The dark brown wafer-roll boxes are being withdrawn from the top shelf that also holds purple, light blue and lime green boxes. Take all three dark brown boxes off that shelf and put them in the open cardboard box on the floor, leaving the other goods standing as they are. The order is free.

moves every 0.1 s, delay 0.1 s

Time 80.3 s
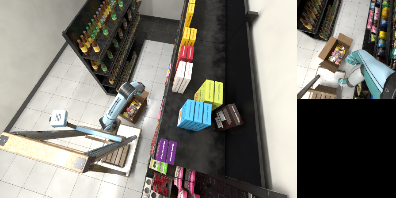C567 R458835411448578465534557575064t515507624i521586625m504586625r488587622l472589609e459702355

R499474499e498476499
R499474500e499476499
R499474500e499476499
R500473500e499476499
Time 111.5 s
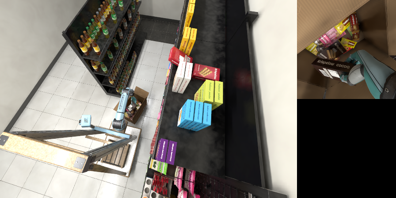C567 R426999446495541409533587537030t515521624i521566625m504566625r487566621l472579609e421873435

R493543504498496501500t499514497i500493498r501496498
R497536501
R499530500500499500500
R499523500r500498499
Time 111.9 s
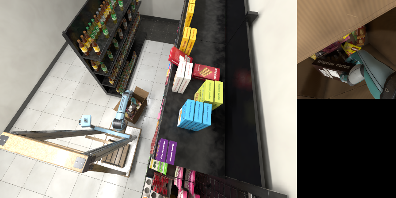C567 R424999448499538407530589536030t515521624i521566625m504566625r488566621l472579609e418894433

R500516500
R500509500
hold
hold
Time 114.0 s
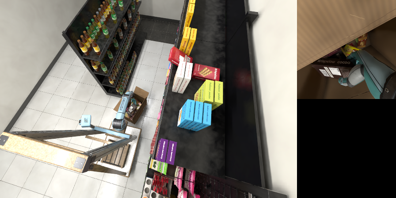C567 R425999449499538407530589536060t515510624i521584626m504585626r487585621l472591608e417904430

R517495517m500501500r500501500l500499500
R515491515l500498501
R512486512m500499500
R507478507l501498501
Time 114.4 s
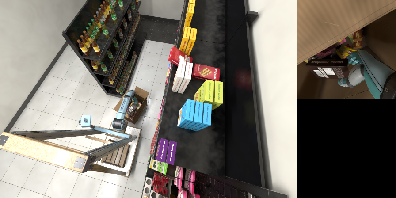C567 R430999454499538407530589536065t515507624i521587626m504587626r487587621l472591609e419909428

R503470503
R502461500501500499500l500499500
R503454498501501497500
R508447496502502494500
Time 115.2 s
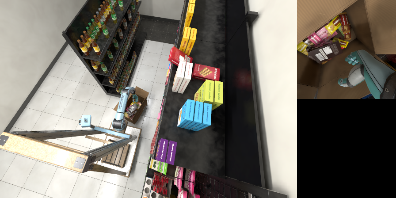C567 R437995453500543410541583539064t515507624i521587626m504586626r487587621l473585610e420873435

R521438488507505487500l499505499
R522439487508505487500
R521439488508504487500l499503499
R521439487508504487500l499503499
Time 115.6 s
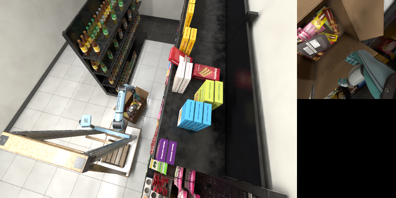C567 R444974449502551414556571543064t515507624i521587626m504586626r487587621l473588610e416848434

R521439487508504487500l500502499
R521439486508504487500l499502499
R520439486509504487500l499502499e480450478
R521439486509505487500l499502499e481451475
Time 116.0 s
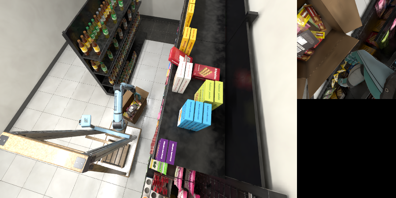C567 R452954445506559419568557547064t515507624i521587626m504586626r487587621l473585610e408828428

R520440486509505487500l500502499e482454474
R519445487508504488500e482459474
R517450487508503490500l499505499e483465476
R514457489506503492500e486471478
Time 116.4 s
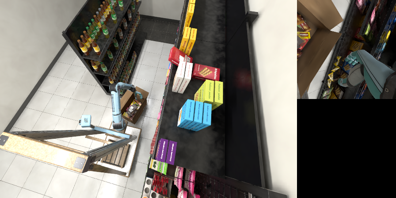C567 R459934441511566426578540548064t515507624i521587626m504586626r487587621l474584611e402811419

R511465491505502493500e489478482
R507478494503501495500l499503499
hold
Rl500501500
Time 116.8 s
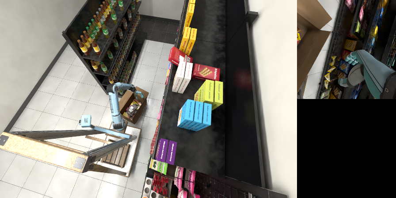C567 R463923438515570430582531548064t515507624i521587626m504586626r487587621l472588610e398802412

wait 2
R500498500
R500496500e499498500
R500492499e497495500
R499488499e496491500
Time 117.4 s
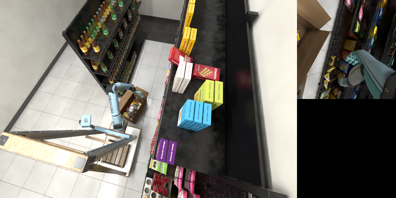C567 R463923438515569430582531548064t515507624i521587626m504586626r487587621l472589609e397802412

R499484499e496487499
R500481499e497484499
R500477499e497481498
R500473499e498478497
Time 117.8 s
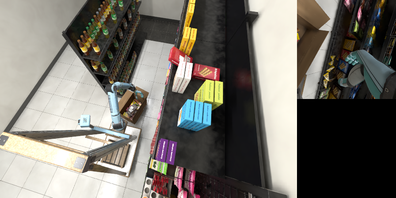C567 R463918438515569430582531548064t515507624i521587626m504586626r487587621l472589609e396798411

R500469499e498475495
R500469499e498474495
R499470500e498475496
R499472499e498476497
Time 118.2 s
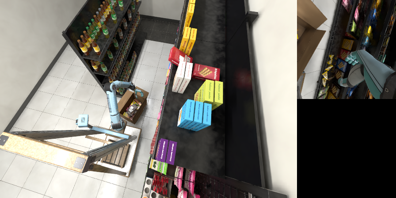C567 R463908438515570430582531548064t515507624i521587626m504586626r487587621l472589609e395789410

R500473499e498477498
R500473499e498477498
R500473499e499477498
R500473499e499477497
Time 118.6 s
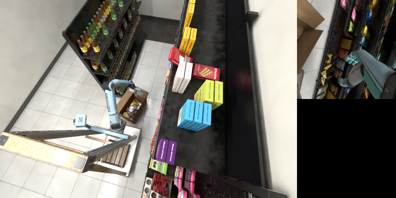C567 R463899438515569430582531548064t515507624i521587626m504586626r487587621l472589609e395781409

R500474499e499478497
R500475499e499479498
R499475499e499478498
R500474499e499477498
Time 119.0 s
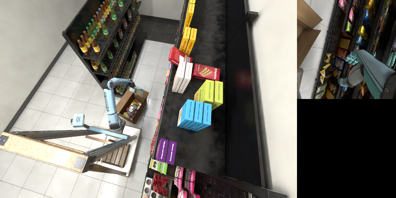C567 R463890438515569430582531548064t515507624i521587626m504586626r487587621l472589609e394773408

R500474499e499477498
R500472499e499476497
R499473499e499476497
R499473499e499477497
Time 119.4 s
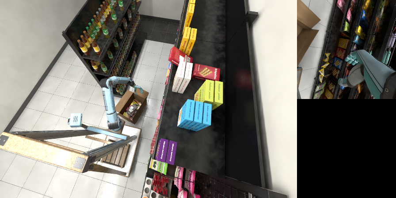C567 R463881438515569430582531548064t515507624i521587626m504586626r487587621l472589609e394765407

R500474499e499478498
R500474500e499478498
R500472500e499476497
R500473499e499476497
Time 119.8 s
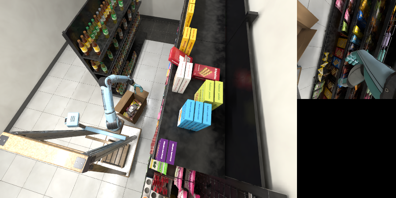C567 R463872438515569430582531548064t515507624i521587626m504586626r487587621l472589609e394757406

R500474498e499477498
R500473499e499477498
R499472499e499476497
R499472499e500476497
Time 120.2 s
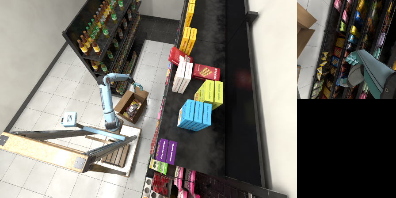C567 R463863437515569430582531548064t515507624i521587626m504586626r487587621l472589609e393748405

R500473499e500476497
R500473499e500477497
R500474499e499478497
R500475499e499479498
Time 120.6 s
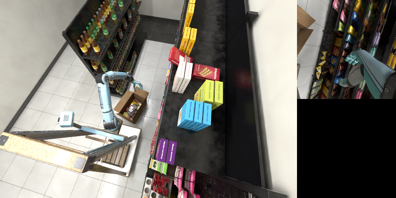C567 R463854438515569430582531548064t515507624i521587626m504586626r487587621l472589609e393740404

R500475500e499479498
R500475500e499478498
R500474499e499477498
R500472499e499476497
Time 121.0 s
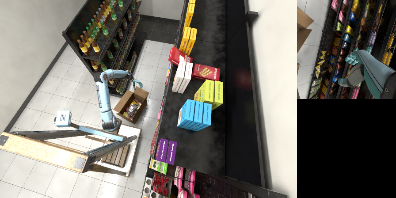C567 R463845438515570430582531548064t515507624i521587626m504586626r487587621l472589609e393733403

R500472499e499476497
R500473499e499477497
R499474499e499478498
R499474499e499478498
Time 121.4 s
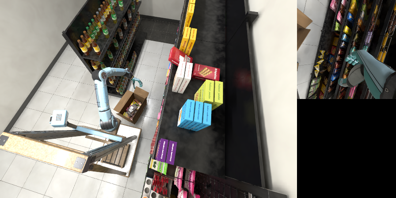C567 R463836438515570430582531548064t515507624i521587626m504586626r487587621l472589609e393724402

R500475499e499478498
R500477499e499480499
R500480500e499482500
R500484500e499486500
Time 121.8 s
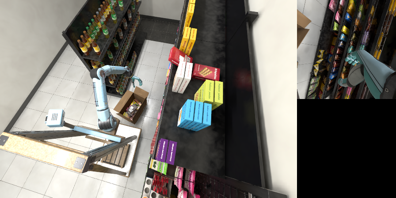C567 R463827438515569430582531548064t515507624i521587626m504586626r487587621l472589609e392717402

R500488500e499491500
R500493499e498496500
hold
hold
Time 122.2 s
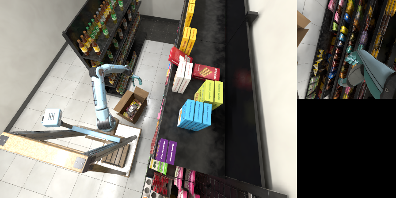C567 R463823438515569430582531548064t515507624i521587626m504586626r487587621l472589609e392713402

hold
hold
R499494499e499496499
R499486498e498489499
R499476498e496481498
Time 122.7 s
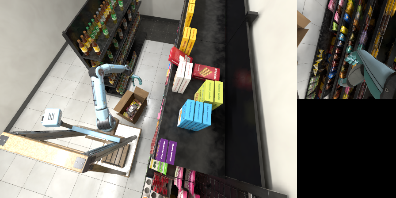C567 R463822438515569430582531548064t515507624i521587626m504586626r487587621l472589609e391713402

R500469498e496476497
R500466499e496474495
R500469499e498476496
R500472499e498477497
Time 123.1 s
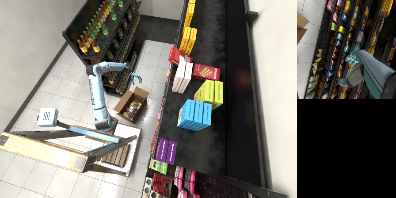C567 R463812438515569430582531548064t515507624i521587626m504586626r487587621l472589609e390705401

R499474499e498478498
R500477500e498481500
R499484500e498487501
R500493500e499494501
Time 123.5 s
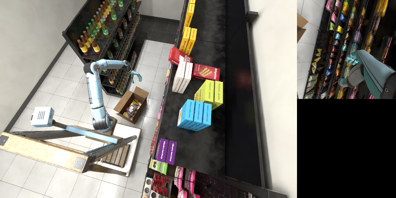C567 R463803438515570430582531548064t515507624i521587626m504586626r487587621l472589609e389697400

Re498500501
hold
hold
hold
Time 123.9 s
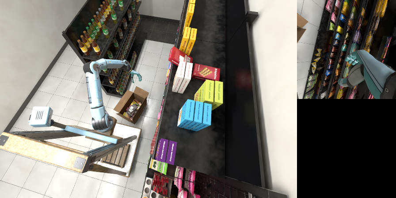C567 R463803438515569430582531548064t515507624i521587626m504586626r487587621l472589609e389696400

R504488498501501500500t500501500i500499500m500499500r500499500l500499500
R509478498502502501500t500504500
R515465497502504501500t500501500
R519458497503505501500
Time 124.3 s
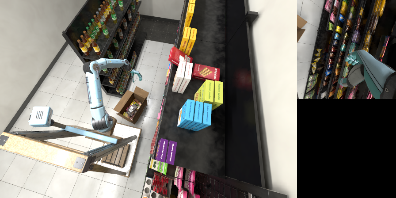C567 R465799438514571430582531548062t515509624i521586626m504586626r487586621l472588609e390694399

R523448496504505500500
R525442496504506499500
R527437495505506498500
R527435495505506497500
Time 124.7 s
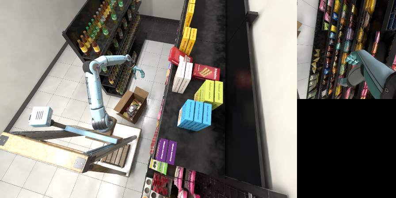C567 R473781437509573433585529543062t515509624i521586626m504586626r487586621l472588609e395685394

R527434493506506495500
R526434494506506494500
R525434492507506492500
R525434492507506490500
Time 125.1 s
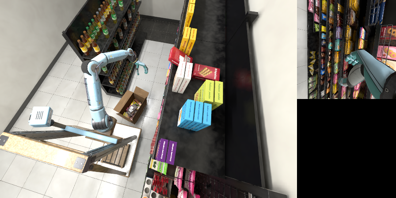C567 R482759436509578438590521539062t515509624i521586626m504586626r487586621l472588609e398676386

R524434491508506488500
R523434492508506487500
R523434491509506486500
R523435490509506484500
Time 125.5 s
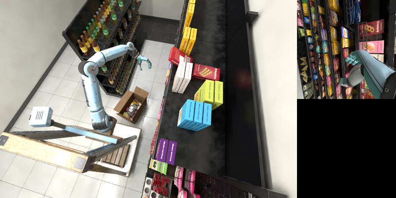C567 R491736433516582445594504533062t515509624i521586626m504586626r487586621l472588609e398670380

R523435489510506482500
R522435489511506481500
R521436489511505480500
R521439489511505480500
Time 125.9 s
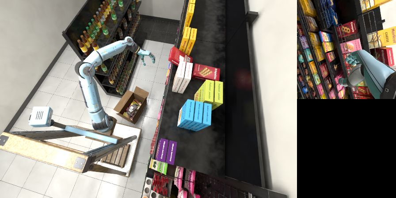C567 R500713430530584454595480525062t515509624i521586626m504586626r487586621l472588609e395666375

R520444489511504479500
R520446489511504479500
R519449488512504479500
R519452488512503479500
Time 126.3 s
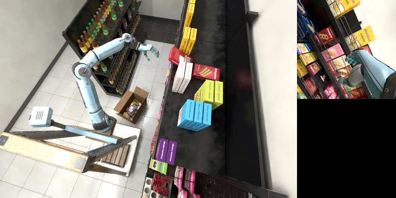C567 R508693427548580463588455516062t515509624i521586626m504586626r487586621l472588609e391664372

R518455488512502479500
R518458487512501479500
R517461484512500479500
R517464482513499479500
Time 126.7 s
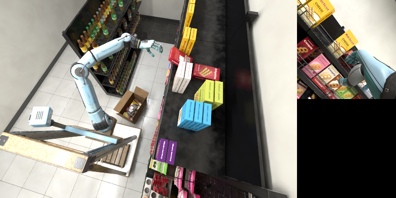C567 R516678423566570473574433505062t515509624i521586626m504586626r487586621l472588609e387665373

R515468480513497480500
R514470478513496481500
R511474478511496483500e485520518
R509477480510496486500e489522520
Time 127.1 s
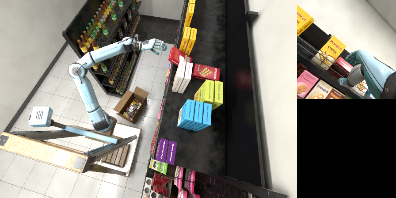C567 R522666417582556486556417495062t515509624i521586626m504586626r487586621l472588609e381671378

R506482484508497489500e492521519
R504486488507497491500e495520518
R502491492e497513512
hold
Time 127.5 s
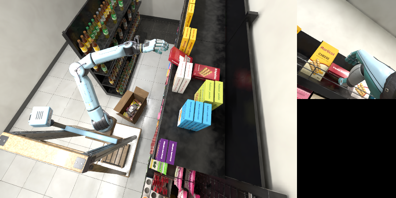C567 R524660412589546494545411489062t515509624i521586626m504586626r487586621l472588609e377677384

hold
hold
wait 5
R506503499t500501500r500499500l500499500
R512507499499501499500t500506500i500498500m500498500
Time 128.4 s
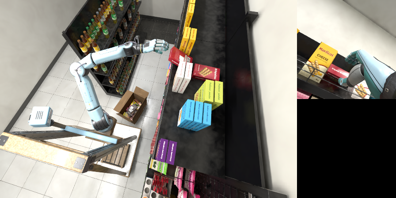C567 R525659412589545494544411489062t515509624i521586626m504586626r487586621l472588609e377679385

R518510500t500501500i500499500m500499500r500499500
R520511501499501499500t500499500i500499500
R520510499
R520510497
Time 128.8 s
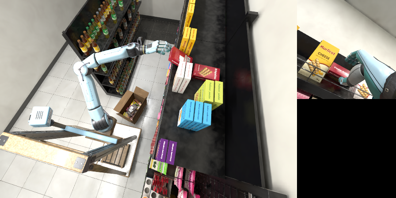C567 R530662412589544493543411489059t515511624i521585626m504584626r487585621l472587609e382683390

R520509495
R520509495t500501500i500499500m500498500r500498500l500499500
R519509494t500504500i500496500m500496500r500496500l500496500
R516508494t500505500i500498500m500499500r500496500
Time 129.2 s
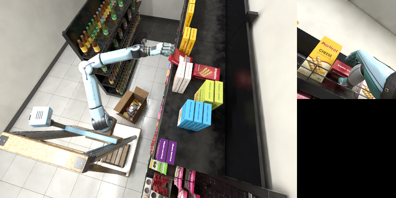C567 R537666411590544493543410489060t515510624i521584626m504584626r487585621l472587609e388686394

R510505496t500501500m500499500r500499500l500500499
Rt501500500i500499500m500499500r500499500l500499500
Rt500505500i500496500m500497500
Rt500501500i500499500m500498500r500499500l500497500
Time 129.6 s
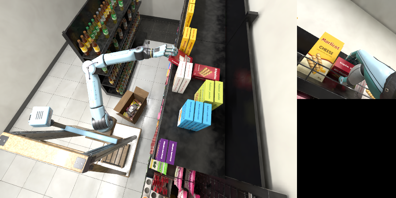C567 R542668410590544493543410489054t515513624i521582626m504582626r487582621l472584609e391689396

Rt500503500i500497500m500496500r500496500l500495500
Rt500504500i500495500m500494500r500495500l500495500
Rr500495500l500495500
Rt500504500i500495500m500494500r500495500l500495500
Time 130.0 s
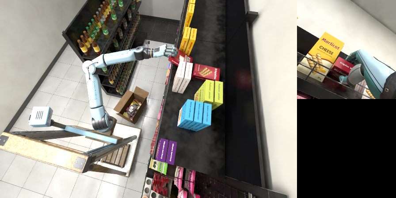C567 R542668410590544493543410489046t515517624i521578626m504577626r488578621l472578609e391689396

Rt500504500i500494500m500494500r500495500l500495500
Rt500504500i500494500m500494500r500495500l500495500
Rt500504500i500499500m500500499r500495500l500495500
Rt500504500r499500500l500495500
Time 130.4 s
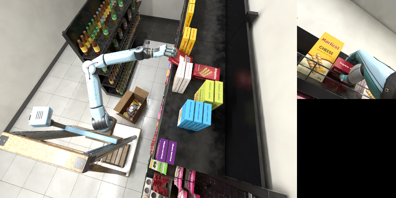C567 R542668410590544493543410489035t515522625i521572626m504572626r488572622l472572609e391689396

Rt500501499i500497499m500497499r500499500l501500500
Rt500506499i500493499m500495500l501499500
R499500499500500500500t501512497i500490498m500494499r501497499
Rt501516496i500490498m500494498l500499500
R499500499
